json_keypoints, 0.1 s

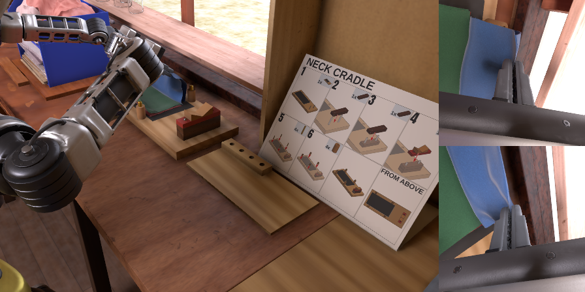R 681 12 1030, 79 -16 -59, 56 -23 80, 2. L 746 155 1031, 79 -15 -59, 55 -23 80, 2. Base. Camera -232 -684 1517, 73 41 -56, 49 -87 1
{"right": {"points": [586.5, 30.6, 1101.5, 675.1, 14.5, 1021.4, 687.5, 9.4, 1039.3]}, "left": {"points": [651.2, 173.0, 1101.5, 752.4, 152.2, 1039.5, 740.1, 157.3, 1021.6]}, "base": [0.0, 0.0, 0.000]}

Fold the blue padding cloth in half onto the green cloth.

{"right": {"points": [583.2, 33.7, 1096.8, 668.7, 17.2, 1013.3, 682.5, 11.6, 1032.0]}, "left": {"points": [648.8, 176.6, 1096.8, 748.5, 154.8, 1032.5, 734.3, 160.6, 1013.2]}}
